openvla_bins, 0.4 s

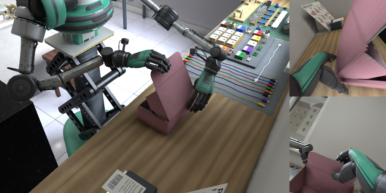R 74 -108 926, 83 49 27, 48 -36 -80, 33, tips 15 23 125, 21 70 126, 4 72 125, -12 72 121, -28 73 109. L 205 9 1065, -33 63 71, 23 -67 70, 96, tips 15 12 123, 21 -106 124, 4 -107 125, -13 -107 122, -28 -104 102. Base. Camera 1535, 2 -74 -67

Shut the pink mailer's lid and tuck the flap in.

149 111 147 128 128 128 53 128 132 128 128 124 128 128 123 128 128 123 128 128 122 128 128 128 128 128 128 128 253 128 128 128 128 128 128 128 128 128 128 128 128 128 128 128 128 128 128
